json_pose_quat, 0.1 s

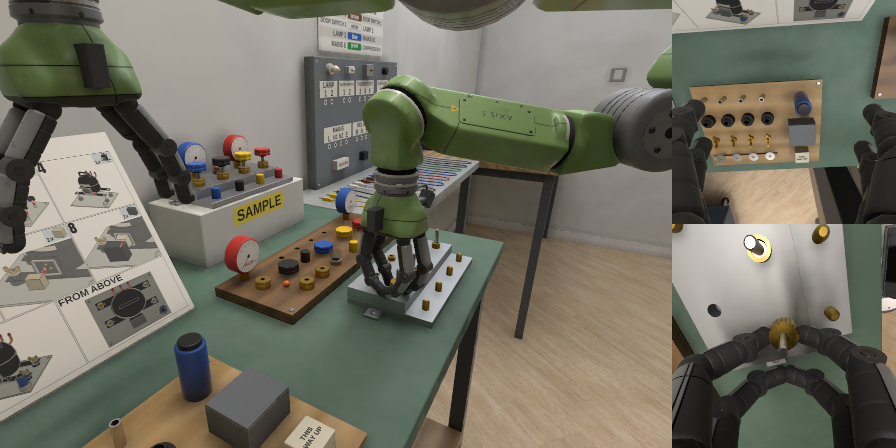R 393 5 28, 0 0 -100, -99 15 0, 17, tips 18 -16 146, 18 17 146, -18 5 142, -18 -3 141. L 529 324 213, 0 0 -100, 0 -100 0, 126, tips 18 74 147, 18 -74 147, -18 -74 147, -18 74 147. Base. Camera 156 473 323, 55 -76 -35, -81 -59 0
{"right": {"position": [0.393, 0.005, 0.028], "rotation": [0.001, 0.652, -0.758, 0.000], "gripper": 0.017, "thumb": [0.018, -0.016, 0.146], "index": [0.018, 0.017, 0.146], "middle": [-0.018, 0.005, 0.142], "ring": [-0.018, -0.003, 0.141]}, "left": {"position": [0.529, 0.324, 0.213], "rotation": [0.000, -1.000, 0.000, 0.001], "gripper": 0.126, "thumb": [0.018, 0.074, 0.147], "index": [0.018, -0.074, 0.147], "middle": [-0.018, -0.074, 0.147], "ring": [-0.018, 0.074, 0.147]}, "base": [0.000, 0.000, 0.000]}

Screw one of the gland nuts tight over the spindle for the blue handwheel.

{"right": {"position": [0.400, 0.001, 0.028], "rotation": [-0.001, 0.446, -0.895, 0.000], "gripper": 0.003, "thumb": [0.019, 0.028, 0.113], "index": [0.018, -0.040, 0.094], "middle": [-0.018, -0.038, 0.100], "ring": [-0.018, 0.040, 0.100]}, "left": {"rotation": [0.000, -1.000, 0.000, 0.000]}}
